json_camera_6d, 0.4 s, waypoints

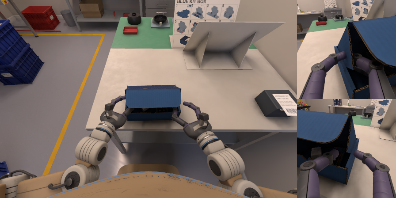R 131 29 506, -32 -62 71, 94 -27 19, 31, tips 0 -24 146, 0 23 147. L -92 -2 528, 31 -65 70, 95 25 -18, 0, tips 0 7 145, 0 -6 144. Base. Head 0 54. Camera 1341, 0 -58 -81
{"right": {"position": [0.131, 0.029, 0.506], "rotation": [-0.070, -0.737, -0.672, 0.944, -0.266, 0.194], "gripper": 0.031, "thumb": [0.000, -0.024, 0.146], "index": [0.000, 0.023, 0.147]}, "left": {"position": [-0.092, -0.002, 0.528], "rotation": [0.059, -0.720, -0.691, 0.950, 0.253, -0.183], "gripper": 0.000, "thumb": [0.000, 0.007, 0.145], "index": [0.000, -0.006, 0.144]}, "base": [0.000, 0.000, 0.000], "head": [0.001, 0.950]}

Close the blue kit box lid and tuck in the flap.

{"right": {"position": [0.188, -0.009, 0.480], "rotation": [-0.228, -0.743, -0.629, 0.768, -0.535, 0.353], "gripper": 0.071, "thumb": [0.000, -0.044, 0.146], "index": [0.000, 0.043, 0.147]}, "left": {"position": [-0.090, -0.001, 0.530], "rotation": [0.065, -0.724, -0.687, 0.948, 0.259, -0.183], "gripper": 0.000, "thumb": [0.000, -0.013, 0.132], "index": [0.000, 0.021, 0.129]}, "base": [0.000, 0.000, 0.000], "head": [-0.001, 0.949]}
